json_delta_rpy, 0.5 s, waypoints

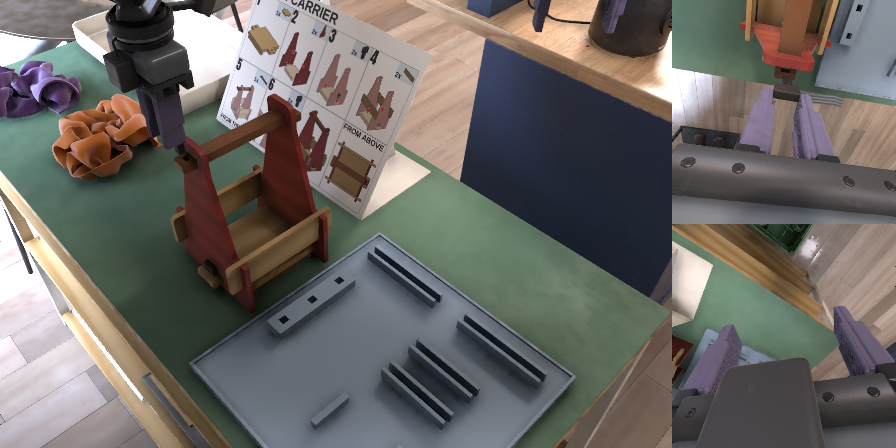R 461 58 1182, 0 0 -100, 0 -100 0, 94. L 182 611 1168, 0 0 -100, -71 -71 0, 23. Base. Camera -437 374 1628, 71 3 -70, 4 -100 0

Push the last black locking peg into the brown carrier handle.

{"right": {"position": {"x": 0.1, "y": 0.1, "z": 0.0}}, "left": {"position": {"x": 3.2, "y": -1.5, "z": -3.6}, "rotation": {"roll": -0.1, "pitch": -0.4, "yaw": 0.2}, "grip": 0.00}, "base": {"forward": 0.1, "left": -0.1, "turn_left": 0.0}}
